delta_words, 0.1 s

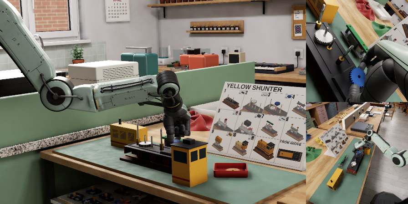R 60 436 1679, 1 100 0, 32 0 95, 22, tips 22 27 128, 23 84 130, 8 53 83, -13 49 74. Camera 532, -1 17 99, 100 4 0

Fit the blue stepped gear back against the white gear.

R left 5 up 34 away 4 tipaway 0 close 15t500505498i501493498m500500496r500500497
